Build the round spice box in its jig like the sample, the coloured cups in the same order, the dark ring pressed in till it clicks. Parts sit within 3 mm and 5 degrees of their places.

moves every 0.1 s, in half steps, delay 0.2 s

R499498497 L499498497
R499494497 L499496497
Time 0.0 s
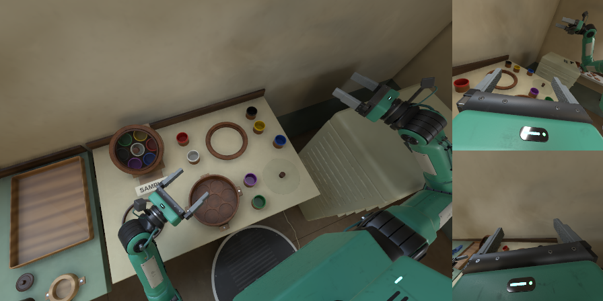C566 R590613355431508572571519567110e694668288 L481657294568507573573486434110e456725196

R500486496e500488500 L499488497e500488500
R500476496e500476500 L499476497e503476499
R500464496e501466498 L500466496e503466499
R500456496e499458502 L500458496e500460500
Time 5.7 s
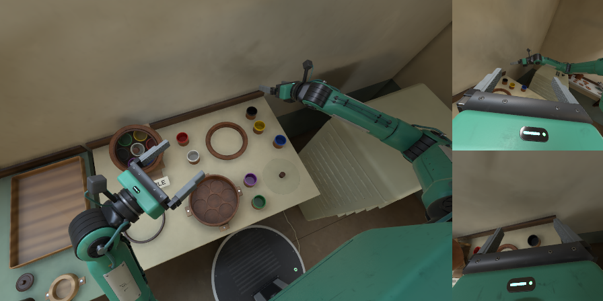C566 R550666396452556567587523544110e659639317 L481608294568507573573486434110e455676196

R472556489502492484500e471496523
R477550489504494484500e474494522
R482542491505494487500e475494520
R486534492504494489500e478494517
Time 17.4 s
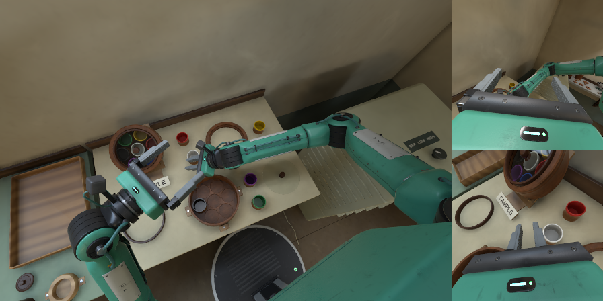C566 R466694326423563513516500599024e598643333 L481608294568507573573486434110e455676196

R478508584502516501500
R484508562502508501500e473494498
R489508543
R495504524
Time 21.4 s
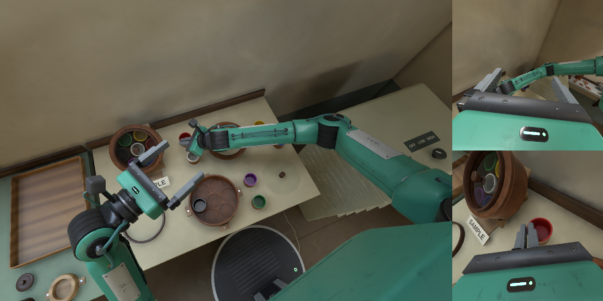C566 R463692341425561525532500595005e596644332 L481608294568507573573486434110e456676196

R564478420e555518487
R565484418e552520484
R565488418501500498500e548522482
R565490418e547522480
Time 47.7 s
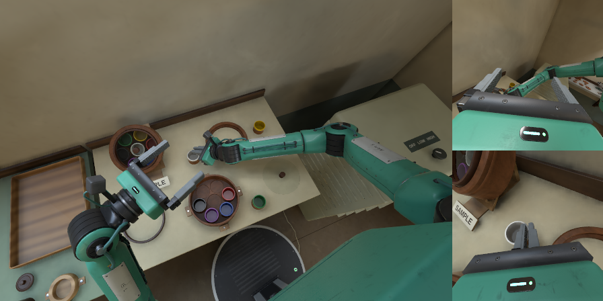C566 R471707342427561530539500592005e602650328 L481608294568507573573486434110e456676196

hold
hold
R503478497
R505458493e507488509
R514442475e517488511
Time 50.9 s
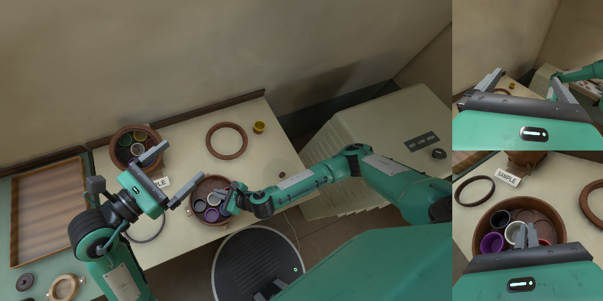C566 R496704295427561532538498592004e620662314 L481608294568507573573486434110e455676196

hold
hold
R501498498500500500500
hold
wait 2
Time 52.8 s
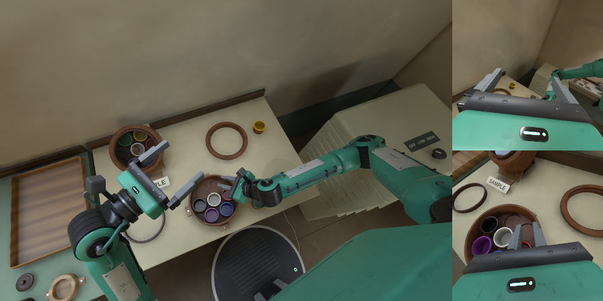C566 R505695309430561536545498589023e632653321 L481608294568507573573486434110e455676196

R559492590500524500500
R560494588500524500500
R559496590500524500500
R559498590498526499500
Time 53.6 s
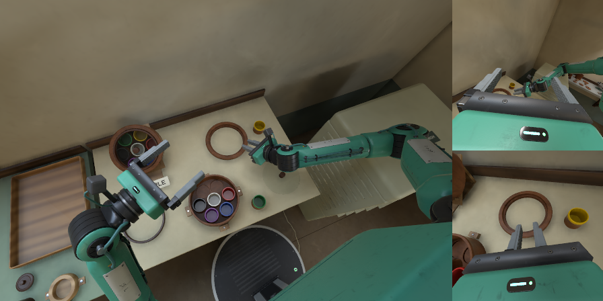C566 R531693349447562558574500567023e652639323 L481608294568507573573486434110e455676196

R546506568500512500500
R536508551
R525508536
R515504521
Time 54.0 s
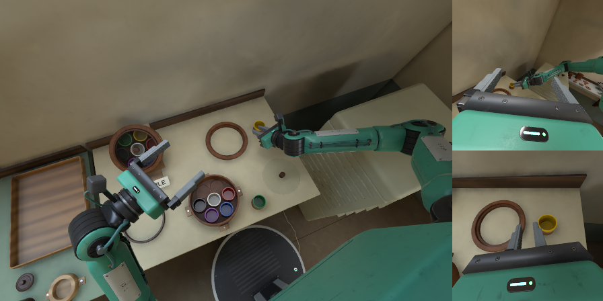C566 R542695366454562563581500559023e657635323 L481608294568507573573486434110e455676196

R506500507
hold
hold
hold
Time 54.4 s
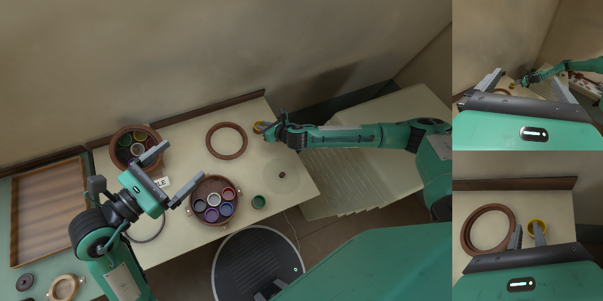C566 R545696370454562563581500559023e658633323 L481608294568507573573486434110e455676196

R501498498
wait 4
R499498497
hold
R500498496
hold
R499498497
hold
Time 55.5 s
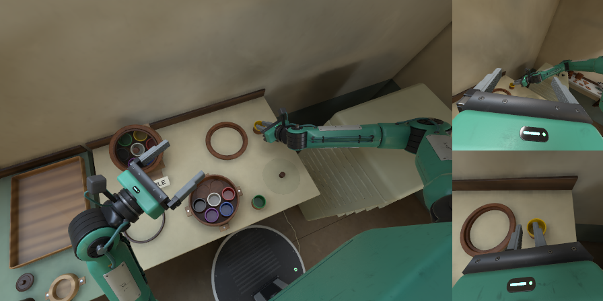C566 R545696370454562563581500559023e658634323 L481608294568507573573486434110e455676196

R497498501
R490502509502502501500
R482510512
R482520512
R487528510
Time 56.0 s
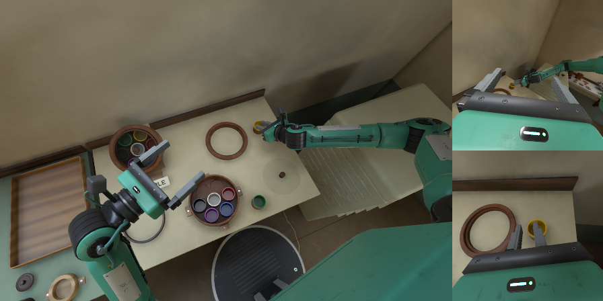C566 R543697372454562564581500558023e655635323 L481608294568507573573486434110e455676196

R492534503502500501500
R497532501
R500524500
R501514498
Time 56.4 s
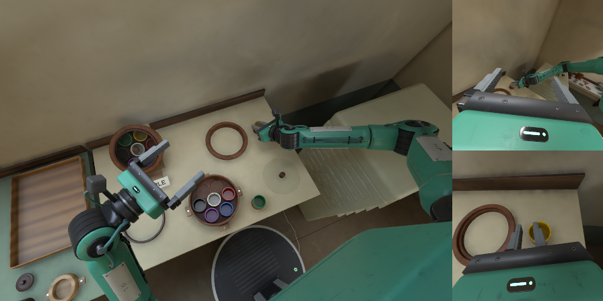C566 R540704374454561564581500558023e652640323 L481608294568507573573486434110e455676196

hold
R501500498
R501498498500500500477
hold
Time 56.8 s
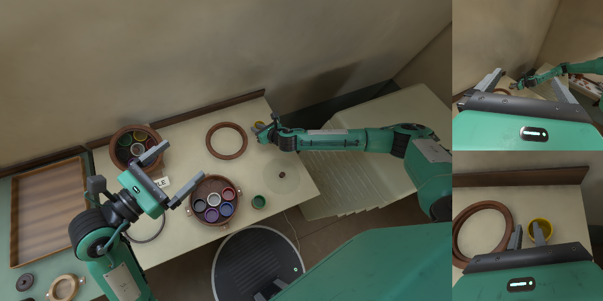C566 R540707374454561564581500558023e651641322 L481608294568507573573486434110e455676196

hold
hold
hold
hold
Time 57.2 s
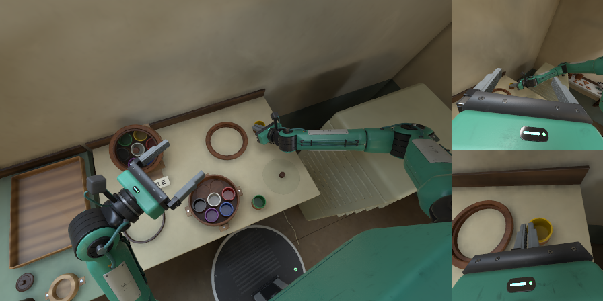C566 R540707374454561564581500558005e651641322 L481608294568507573573486434110e455676196

R499480497
R497462492
R489450474
R477444450
R466446428
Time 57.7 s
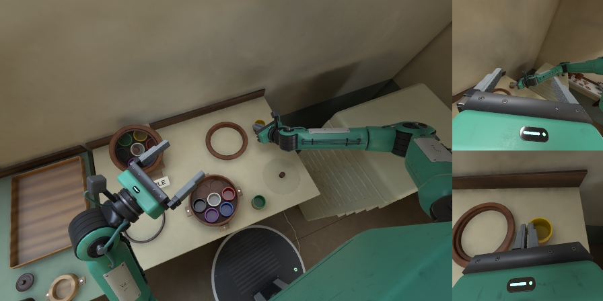C566 R540702373454561564581500558005e652638323 L481608294568507573573486434110e455676196

R460456415
R458466410
R457472408
R455476407
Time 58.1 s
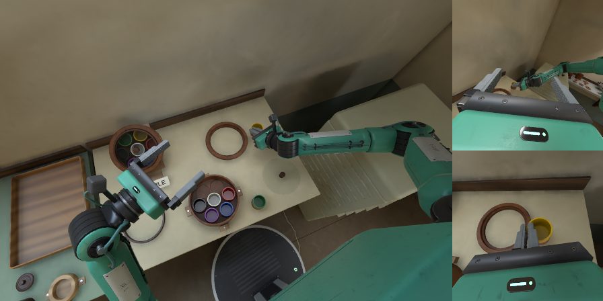C566 R532692357454561565581500558005e648642323 L481608294568507573573486434110e455676196

R455478407
R455482407
R456486405
R456488405
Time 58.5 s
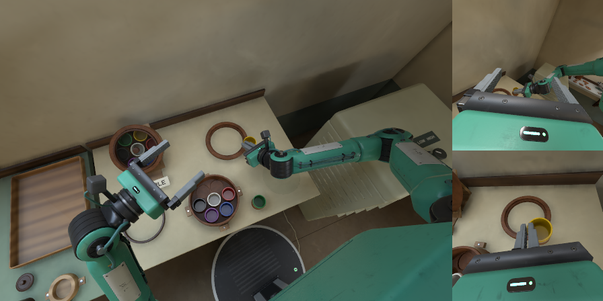C566 R523686337454561565582500558005e637651321 L481608294568507573573486434110e455676196

R456490405
R456496405
R459500408
R464504421
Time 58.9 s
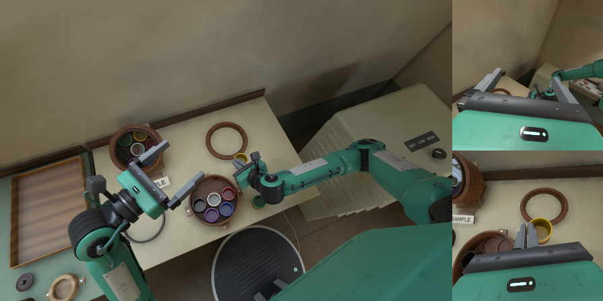C566 R513684316454561565582500558005e621662314 L481608294568507573573486434110e455676196

R472506435
R480506453
R488506470498498499500
R495502485
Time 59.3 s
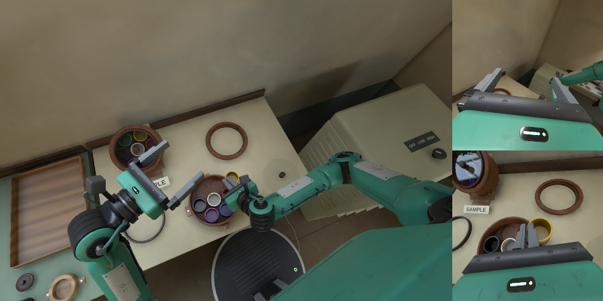C566 R505686300454561565582500558005e610669307 L481608294568507573573486434110e455676196

R500500496
hold
hold
hold
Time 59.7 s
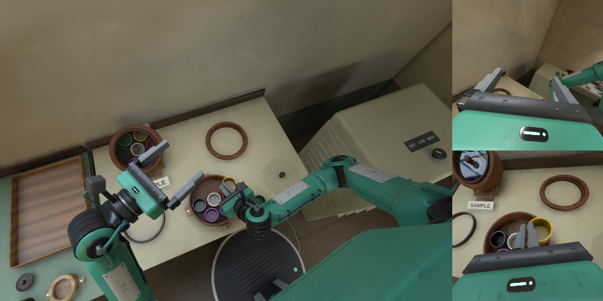C566 R504686298454562564581500558005e609669306 L481608294568507573573486434110e455676196

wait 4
R504500500
hold
hold
hold
R485500505502502501500
R468502511501504503500
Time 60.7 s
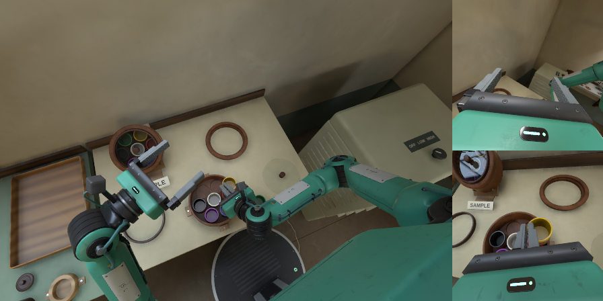C566 R504686298454562564581500558004e609669307 L481608294568507573573486434110e455676196

R455508517499506502500
R451514520499508502500
R464520516499508502500
R479528509499506502500
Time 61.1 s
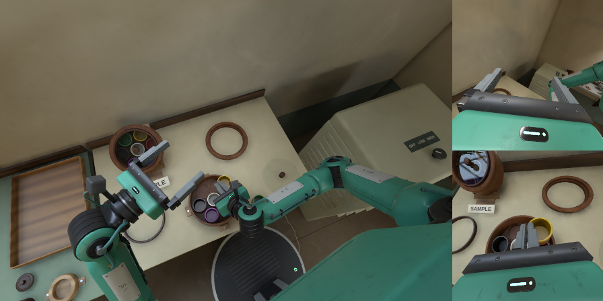C566 R496688301456561566583501555004e601670305 L481608294568507573573486434110e455676196

R492542503499506504500
R500552500500508504500
R503550499
R503540499
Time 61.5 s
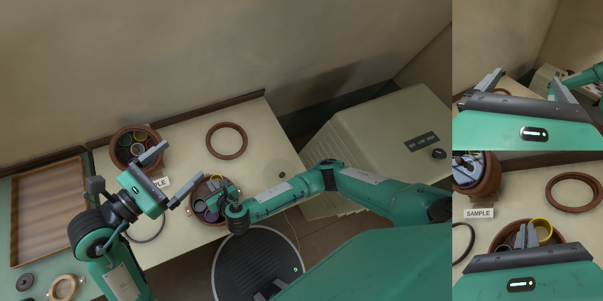C566 R491696303459561568586503550004e599672302 L481608294568507573573486434110e455676196

R503528499
R503518499
R503508499
hold
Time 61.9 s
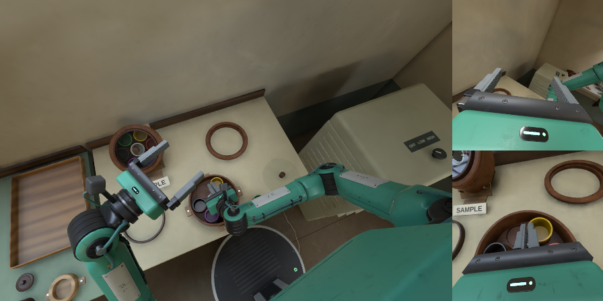C566 R491705303459560568587503549004e600673300 L480608294568507573573486434110e455676196

hold
R502498501500500500500
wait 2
R503498499
R503498499500500500510
R503498499500500500509
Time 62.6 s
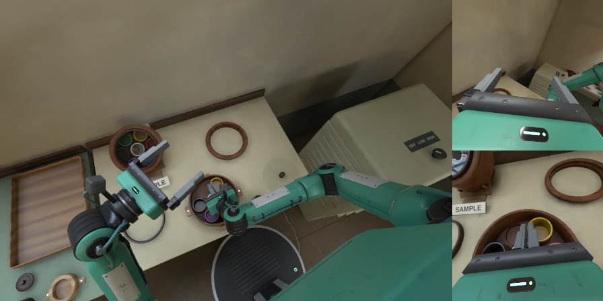C566 R491705303459560568587503549004e600673300 L480608294568507573573486434110e455676196

hold
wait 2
R503488499
R505474498
R524464494498500499500
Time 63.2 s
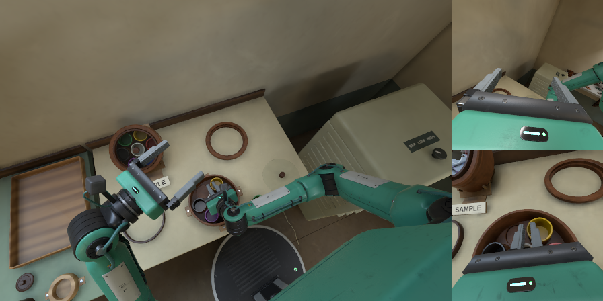C566 R491705303459560568587503549013e600673300 L480608294568507573573486434110e455676196

R547460489498498499509
R571466483501492498500
R588476479501488498500
R592484478501486498500
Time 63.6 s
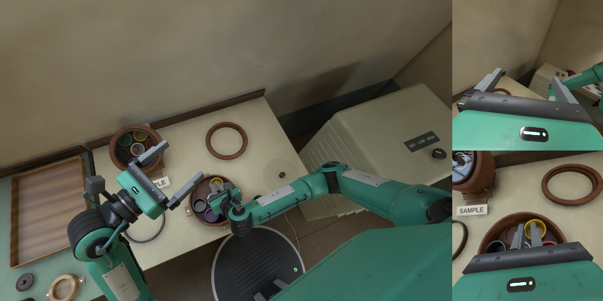C566 R498697301458561567586503551023e608672303 L480608294568507573573486434110e455676196

R595490477501486498500
R595494477501486498500
R593496477501486498500
R591500478501486498500
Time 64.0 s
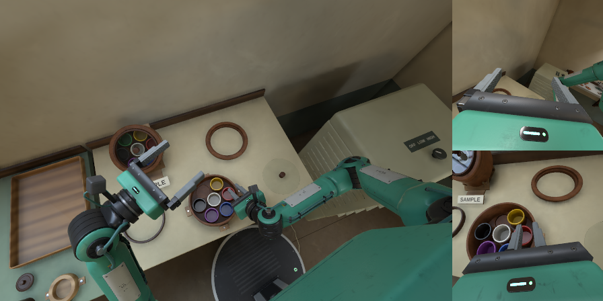C566 R519694296452562563580501560022e629666306 L481608294568507573573486434110e455676196

R589504477501488498500
R579506480501490498500
R567506483
R547506489500498500500
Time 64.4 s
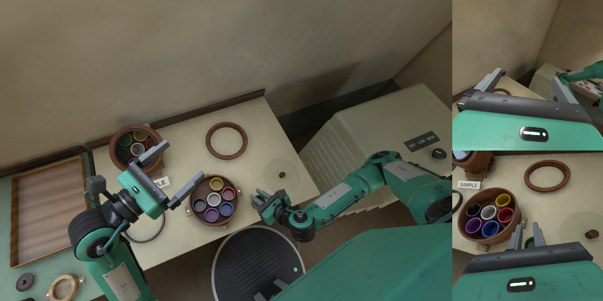C566 R539694292447562558574500567022e649657307 L481608294568507573573486434110e455676196

R532506491
R517504496
hold
hold
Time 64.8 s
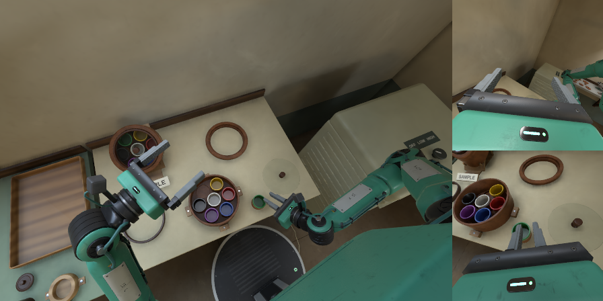C566 R548696289446562557572500569022e657653306 L481608294568507573573486434110e455676196

R501498498
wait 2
R491504505
R482510512
R481518516
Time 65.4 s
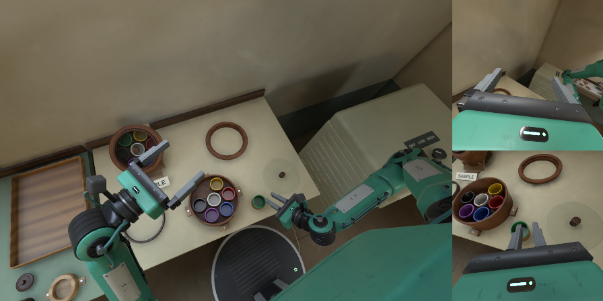C566 R548696290446562557573500569022e656653306 L481608294568507573573486434110e455676196

R484526513
R489532506
R495536502e491504501
R500530500e495502502
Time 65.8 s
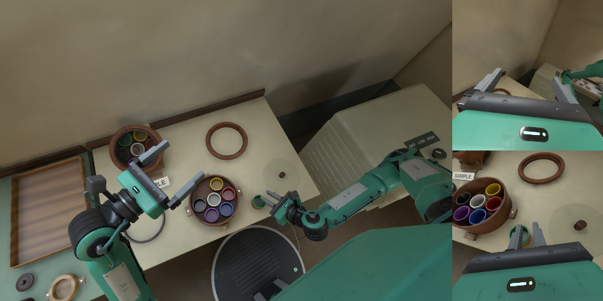C566 R544701293446562557573500569022e653655307 L481608294568507573573486434110e455676196

R501520498
hold
R501502498
R503500499502500501478
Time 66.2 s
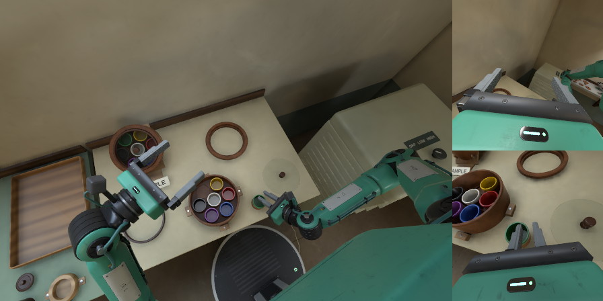C566 R543707293446562557572500569022e653656307 L481608294568507573573486434110e455676196

hold
R501498498
hold
hold
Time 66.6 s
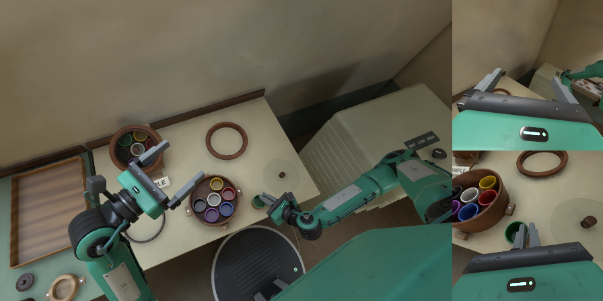C566 R544707293446561557572500569005e653656306 L481608294568507573573486434110e455676196

hold
hold
hold
R499498497
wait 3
R501480498
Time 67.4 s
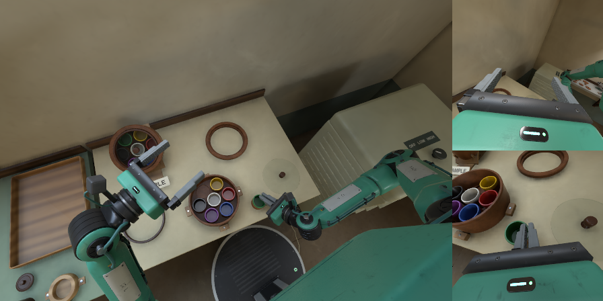C566 R543707293446561557572500569005e653656306 L481608294568507573573486434110e455676196

R496460499500498500500
R482440502500494500500
R462428504500490500500
R437430507500484500500
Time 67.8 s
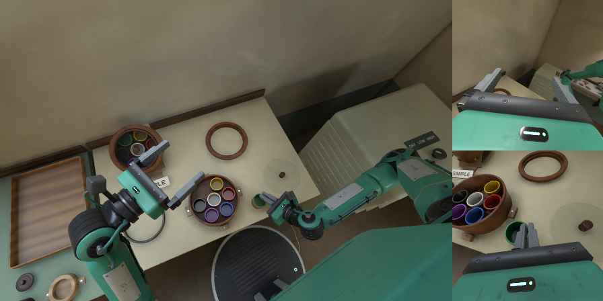C566 R542699293445562556571500570005e652654308 L481608294568507573573486434110e455676196

R415440509499478502500
R401452510499476502500
R399466512500476500500
R397480511500476500500
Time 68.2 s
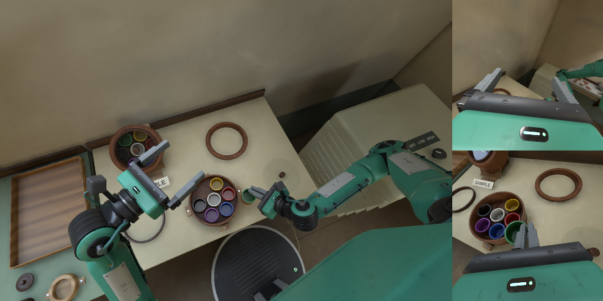C566 R524686296437562547560500580005e639654317 L481608294568507573573486434110e455676196

R401492510499478502500
R414502511499484502500
R430508509500490500500
R450510506500494500500
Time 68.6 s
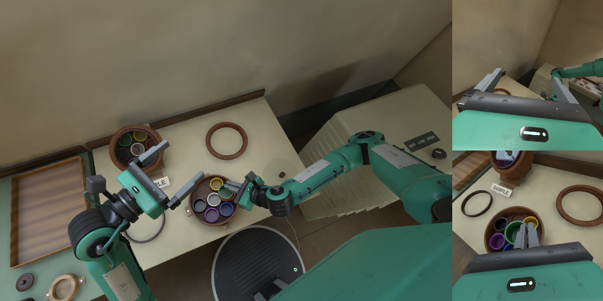C566 R503685299430562536546500589005e622653323 L481608294568507573573486434110e455676196

R470508505
R487504501
hold
hold
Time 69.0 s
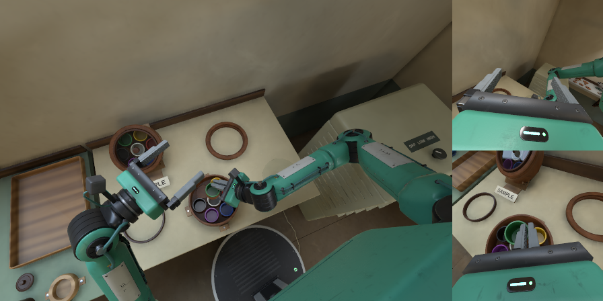C566 R494687300429562534544500590005e615654324 L481608294568507573573486434110e455676196

hold
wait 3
R487500506
R470504512
R459510516503500499500
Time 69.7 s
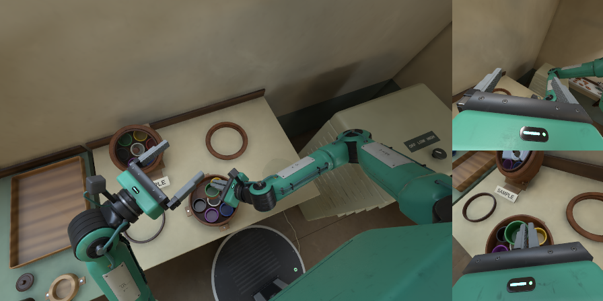C566 R493687300429562535544500590005e615654324 L481608294568507573573486434110e455676196

R459516516
R470524510
R484532507503500499500
R495544502
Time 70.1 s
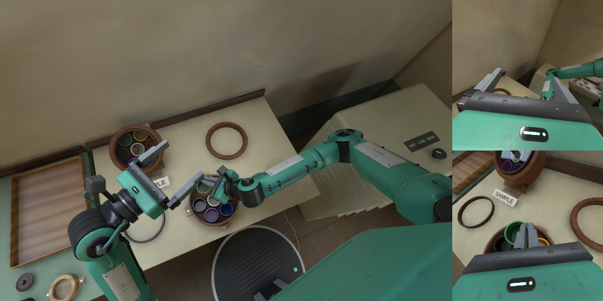C566 R485691304430562535544499590005e608654324 L480608294568507573573486434110e455676196

R500552500503500499500
R503546497
R503536499
R503526499
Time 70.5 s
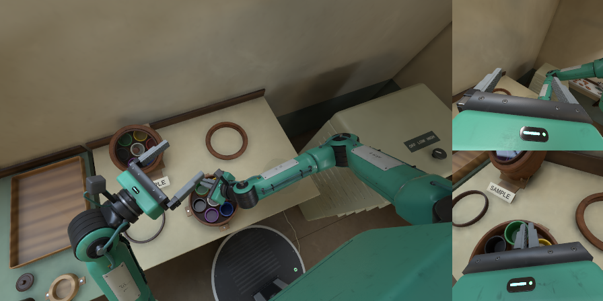C566 R484701304430562536544497590005e607658321 L481608294568507573573486434110e455676196

R503516499
R501506496
hold
hold
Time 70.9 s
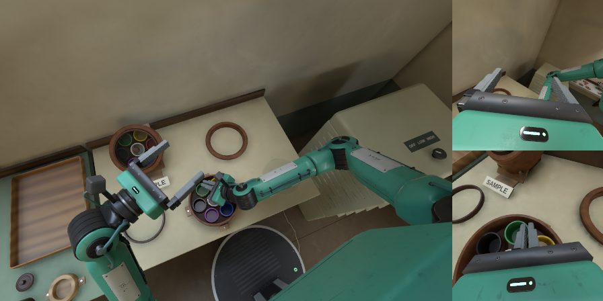C566 R484705304430562536544497590005e607659320 L481608294568507573573486434110e455676196

hold
R501498498
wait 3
R502498501500500500510
R502498501500500500509
hold
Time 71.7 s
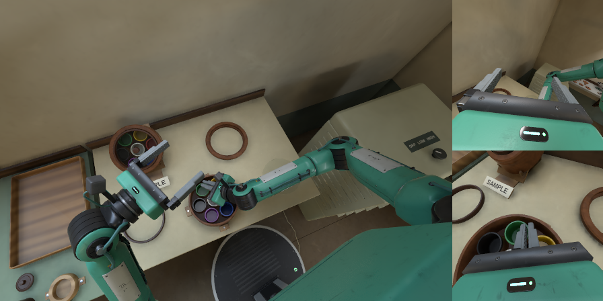C566 R484705304431562536544497590006e607659320 L481608294568507573573486434110e455676196

hold
R501492498
R503480499
R508468507
R520462531499500502500
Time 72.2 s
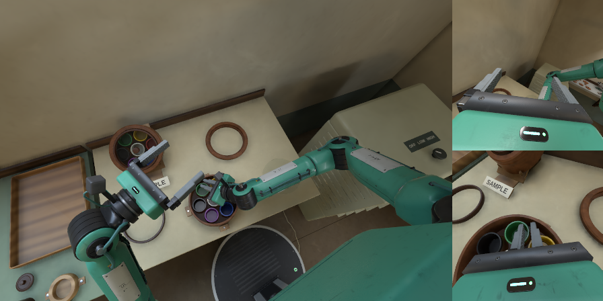C566 R484704304431562536544497590014e607658320 L481608294568507573573486434110e455676196

R532468556499500504513
R542480574500500506500
R547494583500500506515
R547502583500500506500
